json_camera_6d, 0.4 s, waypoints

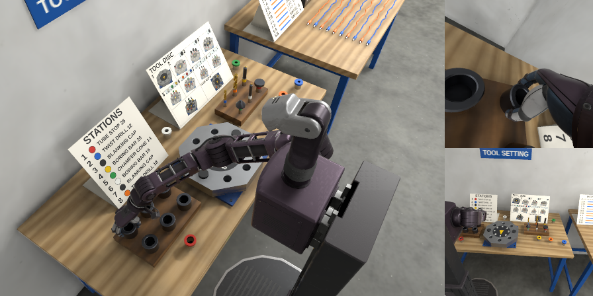R -318 279 1239, -1 61 79, -88 37 -29, 46, tips 13 11 105, 20 69 105, 5 70 105, -8 34 54, -18 33 49. Base. Camera 1997, 1 -61 -79
{"arm": {"position": [-0.318, 0.279, 1.239], "rotation": [0.471, 0.702, -0.535, -0.882, 0.370, -0.291], "gripper": 0.046, "thumb": [0.013, 0.011, 0.105], "index": [0.020, 0.069, 0.105], "middle": [0.005, 0.070, 0.105], "ring": [-0.008, 0.034, 0.054], "little": [-0.018, 0.033, 0.049]}, "base": [0.000, 0.000, 0.000]}

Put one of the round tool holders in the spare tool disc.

{"arm": {"position": [-0.318, 0.258, 1.212], "rotation": [0.471, 0.702, -0.535, -0.882, 0.370, -0.291], "gripper": 0.030, "thumb": [0.015, 0.045, 0.095], "index": [0.018, 0.049, 0.101], "middle": [0.005, 0.050, 0.100], "ring": [-0.008, 0.034, 0.051], "little": [-0.018, 0.033, 0.047]}, "base": [0.000, 0.000, 0.000]}
